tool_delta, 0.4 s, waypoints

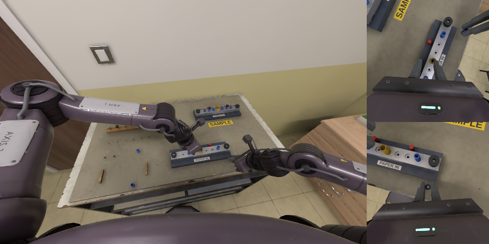R 232 557 241, -25 86 44, 87 0 50, 14. L 66 521 291, 44 87 23, 45 0 -89, 31. Base. Head -2 50. Camera 623, 0 76 64, 100 0 0

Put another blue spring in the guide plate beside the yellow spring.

R557465492531500446486 L438414457510500483500
